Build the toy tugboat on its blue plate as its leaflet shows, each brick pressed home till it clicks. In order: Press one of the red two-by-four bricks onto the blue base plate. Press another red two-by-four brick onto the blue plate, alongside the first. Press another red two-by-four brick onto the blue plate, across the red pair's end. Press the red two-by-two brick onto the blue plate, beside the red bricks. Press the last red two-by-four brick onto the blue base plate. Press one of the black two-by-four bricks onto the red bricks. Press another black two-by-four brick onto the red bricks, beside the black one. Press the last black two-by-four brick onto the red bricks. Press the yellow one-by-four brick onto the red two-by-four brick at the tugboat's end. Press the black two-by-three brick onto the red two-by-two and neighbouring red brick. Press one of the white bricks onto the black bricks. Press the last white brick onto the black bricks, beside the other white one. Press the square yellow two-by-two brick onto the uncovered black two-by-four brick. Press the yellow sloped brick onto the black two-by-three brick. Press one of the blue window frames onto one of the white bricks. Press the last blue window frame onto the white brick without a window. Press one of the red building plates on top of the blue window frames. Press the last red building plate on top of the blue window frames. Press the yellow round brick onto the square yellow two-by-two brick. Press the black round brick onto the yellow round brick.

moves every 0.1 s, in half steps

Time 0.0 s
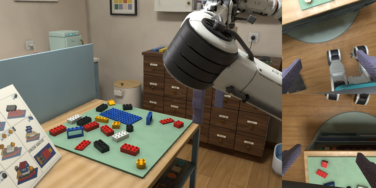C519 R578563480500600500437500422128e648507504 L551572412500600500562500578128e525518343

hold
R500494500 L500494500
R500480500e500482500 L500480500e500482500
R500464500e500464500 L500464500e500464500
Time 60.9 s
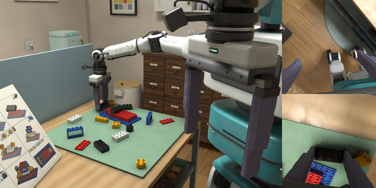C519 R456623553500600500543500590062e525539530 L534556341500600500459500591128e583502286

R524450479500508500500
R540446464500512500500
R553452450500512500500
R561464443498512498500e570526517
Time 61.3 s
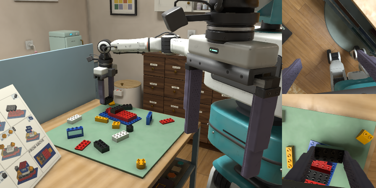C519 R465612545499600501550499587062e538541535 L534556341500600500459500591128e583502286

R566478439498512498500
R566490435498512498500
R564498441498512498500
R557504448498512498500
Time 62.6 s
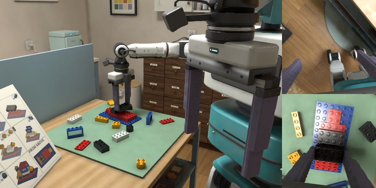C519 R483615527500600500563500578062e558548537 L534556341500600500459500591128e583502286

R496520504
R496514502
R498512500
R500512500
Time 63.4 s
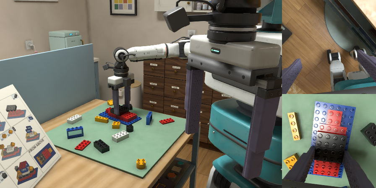C519 R483619528500600500563500578062e557547537 L534556340500600500459500591128e583502285

hold
hold
R500514500e506508499
R500504500500500500512e506506499
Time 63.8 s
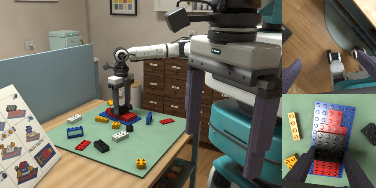C519 R483619528500600500563500578062e557548537 L534557340500600500459500591128e583502285

R500502500e504504500
hold
hold
R502496500
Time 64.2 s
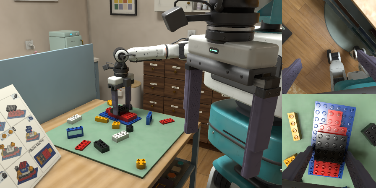C519 R483619528500600501563500578074e557548537 L534556341500600500459500591128e583502286

R500478500
R500462498500498500500
R497466490500484500500
R496480482500470500503
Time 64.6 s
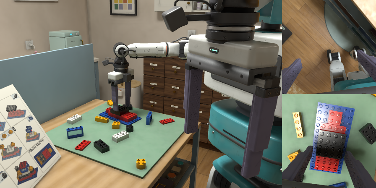C519 R483613527500600500559500581074e557547537 L534556341500600500459500591128e583502286

R493490469500466500500
R489494455500466498500e482500500
R488494443500464498500
R485496433500464500500
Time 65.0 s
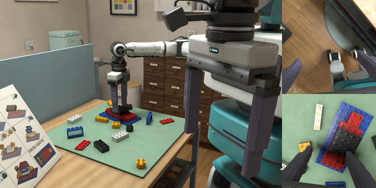C519 R481611518500600501536499593077e553546537 L534556341500600500459500591128e583502286

R484500423500466500500
R481500415498466500500
R479502412498464500500
R479504410500464500500
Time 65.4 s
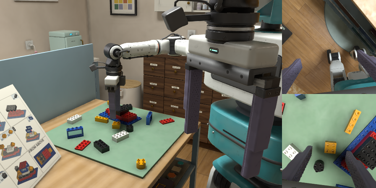C519 R477611500500600500510500600077e543543536 L534556341500600500459500591128e583502286

R480506408500466500500
R480506408498466500500
R481508411498466500500
R481508415498464500500
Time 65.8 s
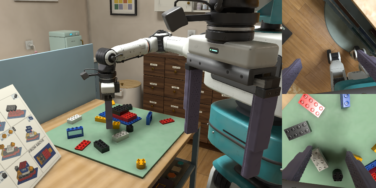C519 R472613480500600501483499599077e527538531 L534556341500600500459500591128e583502286

R482508421498464500500
R485510429500466500500
R486510441500466500500e450484465
R489510451498466500500e463484470
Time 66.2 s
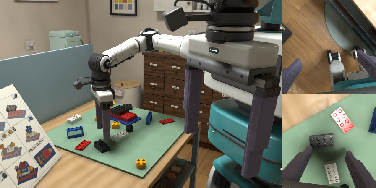C519 R469615465500600501457499590077e513535523 L534556341500600500459500591128e583502285

R493510467498466500500
R496510478500468500500
R497508490500480500500
hold
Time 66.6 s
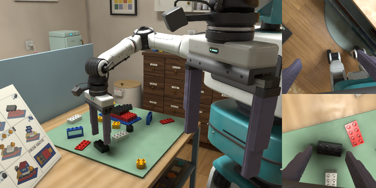C519 R468617459500600501439500579077e509533519 L534556341500600500459500591128e583502286

hold
hold
hold
R500514500
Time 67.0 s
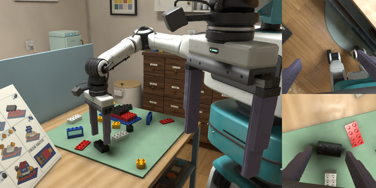C519 R468617459500600500439500579077e509534520 L534556341500600500459500591128e583502286

R500528502
R500534502500502500500
R500532500
R500524500
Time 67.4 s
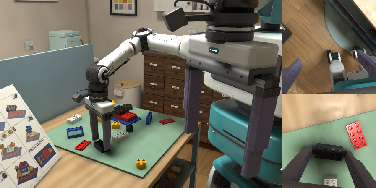C519 R468624459500600500440500580077e508535519 L534556341500600500459500591128e583502286

R500514500
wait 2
R500500500500500500460
R500500500500500500460
R500500500500500500460
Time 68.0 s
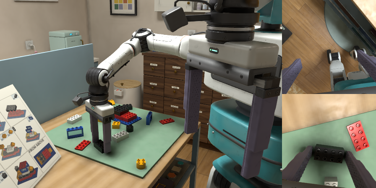C519 R468626459500600500440500580077e508535518 L534556341500600500459500591128e583502286

hold
hold
R500500500500500500490
R500498500500502500490
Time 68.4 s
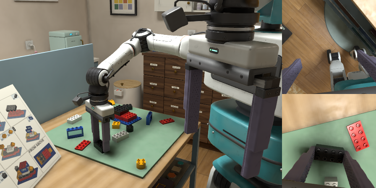C519 R468625459500600500440500580062e508535519 L534556341500600500459500591128e583502286

R500488504500510500490
R503476508500520500500
R508470521500528500500
R512472535500534500500
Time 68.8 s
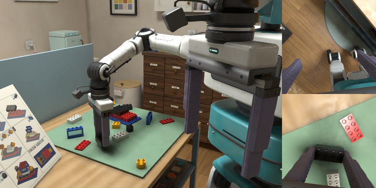C519 R469620463500600500454500589062e511535521 L534556340500600500459500591128e583502286

R517474549500536500500
R522476558500536500500
R523478568500536500500
R526480576500536500500
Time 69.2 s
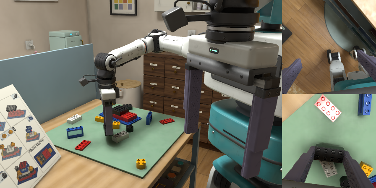C519 R473615476499600500480500598062e523537529 L534556341500600500459500591128e583502285

R529482582500536500500
R529484585502536498500e579528528
R531486587502536498500e579530522
R531488587502536498500
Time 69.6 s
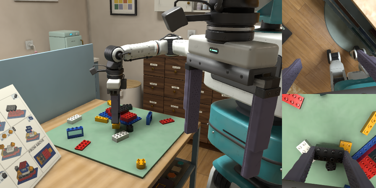C519 R480612495500600499507501600062e541543536 L534556341500600500459500591128e583502285

R531492587502536500500
R529494583502536500500
R526496576500536500500
R523496568500534500500e544514499
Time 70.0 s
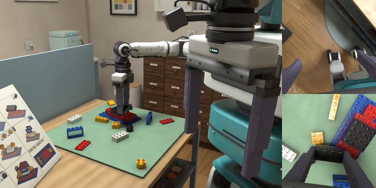C519 R486610512499600499534501594062e556547537 L534556341500600500459500591128e583502285

R520500560502534500500e536514498
R517504549502536500500e526510497
R509506533500536500500
R506508521500534500500
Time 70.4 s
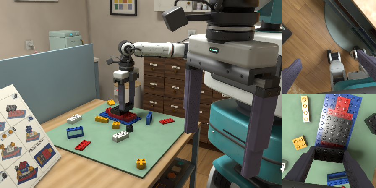C519 R489611522500600500558501582062e563549537 L534556341500600500459500591128e583502285

R503506510502520500500
R500502502502506500500
hold
hold
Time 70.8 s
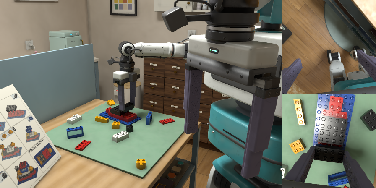C519 R490612522500600501563500578062e563549537 L534556341500600500459500591128e583502285

R500516500
R500530500498500500500
R500528500
R498520502
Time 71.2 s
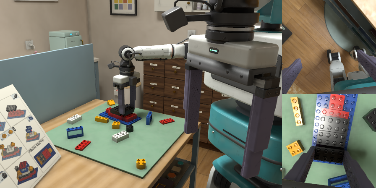C519 R489617522500600500563500578062e563549537 L534556341500600500459500591128e583502285

R498514502e496508498
R500512500
R500512500
R500518500
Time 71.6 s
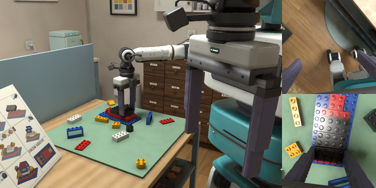C519 R489618523499600500563500578062e563549537 L534556340500600500459500591128e583502285

R500524500
R500530500
hold
hold
hold
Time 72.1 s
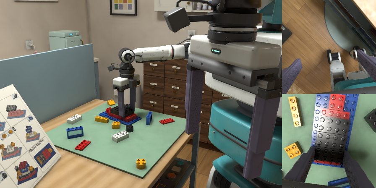C519 R489619523500600500563500578062e563549537 L534557340500600500459500591128e583502285

R500514500
R500504500500500500512
R500502500
hold
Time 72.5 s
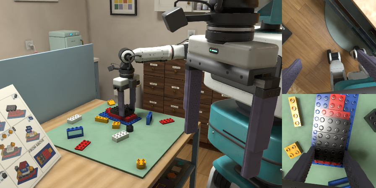C519 R489619523500600500563500578062e563549537 L534556341500600500459500591128e583502286

hold
hold
hold
R500496500
R500478500500502500500
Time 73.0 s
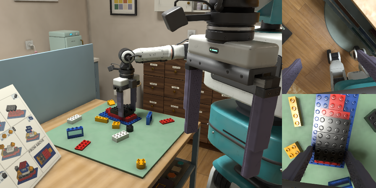C519 R489619523500600500563500578074e563549537 L534556341500600500459500591128e583502286

R500462500500506500500e500500500
R496468498500518500500e492506499
R490482497500530500503
R481492496500536500500
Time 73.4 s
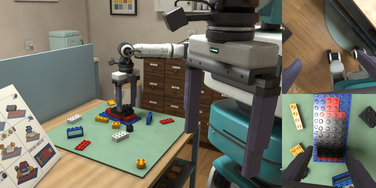C519 R488613522499600500572500569074e562549537 L534556341500600500459500591128e583502286

R478494496500538498500
R469494495500538498500
R465496494500538500500
R461498492500536502500e464498498
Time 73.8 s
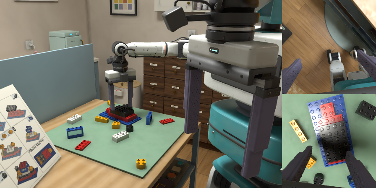C519 R482612521500600500589500545077e555547537 L534556341500600500459500591128e583502286

R459498492500536502500e459498496
R457498490500536500500
R455500491500536500500
R455502491500538500500
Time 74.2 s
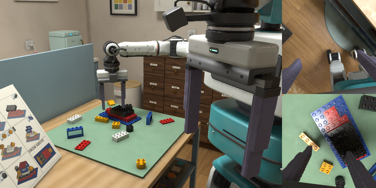C519 R472611519500600500598500519077e545545536 L534556341500600500459500591128e583502285

R459506492500538500500
R461508492500536502500
R463510492500536502500
R469512493500538500500
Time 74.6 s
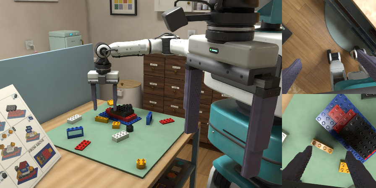C519 R464613518500600500600500491077e537542535 L534556341500600500459500591128e583502285

R476514496500538500500
R481516496500536502500
R490518497500534502500
R496512498500520500500
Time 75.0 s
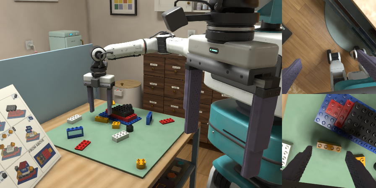C519 R460616517500600500593500464077e532540533 L534556341500600500459500591128e583502285

R498504500500506500500
hold
hold
R500514500
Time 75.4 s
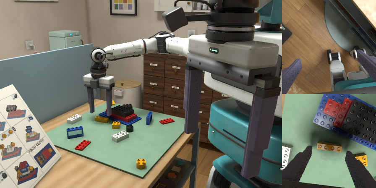C519 R459617517500600500592500461077e532540533 L534556341500600500459500591128e583502285

R500530500
R500536502
R500534500
R500524500
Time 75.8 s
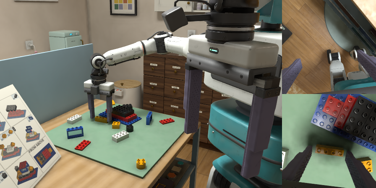C519 R459625517500600500592500461077e531540533 L534556341500600500459500591128e583502285

R502512500
R500504500
R500502500
hold
R500500500500500500460
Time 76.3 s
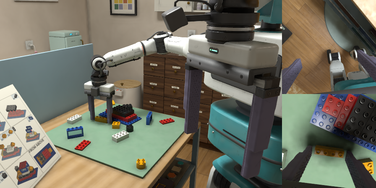C519 R459626517500600500592500461077e531540533 L534556341500600500459500591128e583502285

R500500500500500500460
R500500500500500500460
hold
R500500500500500500460
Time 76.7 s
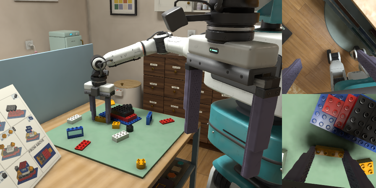C519 R459626517500600500592500461062e531540533 L534556341500600500459500591128e583502285

R500500500500500500490
R500496500500498500490
R502478500500490500490e510510501
R504460502500482500500
R512454501500474500500
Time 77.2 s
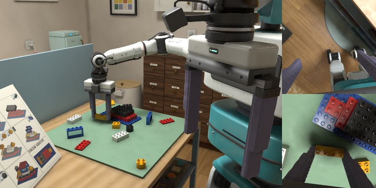C519 R460621517500600500595500468062e532541533 L534556341500600500459500591128e583502285

R520456500500468500500
R526460499500464500500
R532466501500464498500
R538474502500466498500
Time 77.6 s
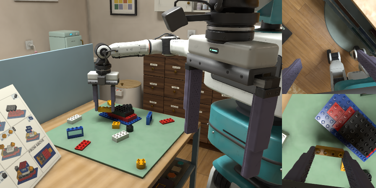C519 R465612517500600500600500493062e539543535 L534556341500600500459500591128e583502286

R542480502500466500500
R546486501500466500500
R550490501500464498500e545522505
R550494501500464498500e543518504
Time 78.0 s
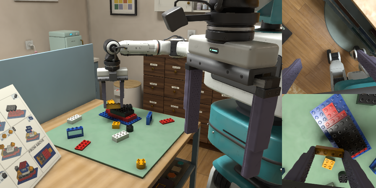C519 R476609517500600500598500520062e548547537 L534556341500600500459500591128e583502286

R548498501500466500500e547514503
R548502501500466500500e546512501
R548504501500466498500e542512500
R542504502500466498500
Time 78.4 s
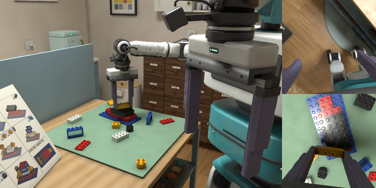C519 R486609517500600500589500545062e558550537 L534556341500600500459500591128e583502285

R540506502500464500500
R534508500500464500500
R528510501500466498500
R518510500500466498500e518506498
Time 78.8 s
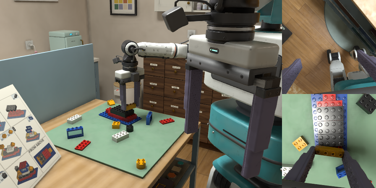C519 R494610518500600500574500567062e566550537 L534556341500600500459500591128e583502285

R512510499500468500500
R506506499500480500500
hold
hold
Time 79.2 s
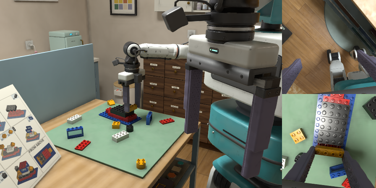C519 R495612518500600500563500578062e568551536 L534556341500600500459500591128e583502286

R500516500
R500530500
R498528502
R496520504
